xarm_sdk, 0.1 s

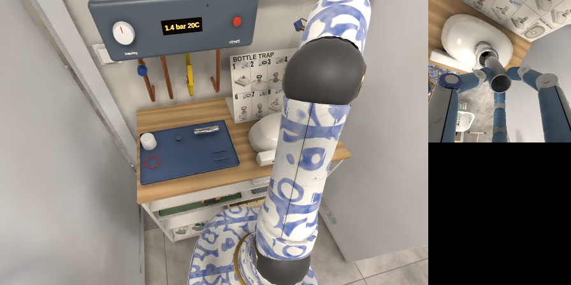R 543 -256 341, 22 -16 -96, 3 -98 17, 26, tips 0 -20 146, 18 10 146, -19 11 146. Base. Camera 14 141 713, 60 -9 -80, -14 -99 0
arm.set_servo_cartesian([542.7, -255.7, 341.0, 169.9, -12.2, 3.7])
arm.set_gripper_position(154)
arm.move_thumb(0.0, -19.8, 146.2)
arm.move_index(17.6, 10.3, 146.0)
arm.move_middle(-19.2, 11.4, 145.8)
base.move(0.0, 0.0, 0.0)

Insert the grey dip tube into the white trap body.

arm.set_servo_cartesian([544.0, -253.8, 333.8, 170.5, -11.9, 3.6])
arm.set_gripper_position(66)
arm.move_thumb(0.0, -4.7, 138.9)
arm.move_index(-1.1, -0.1, 136.0)
arm.move_middle(-0.3, 0.4, 135.8)
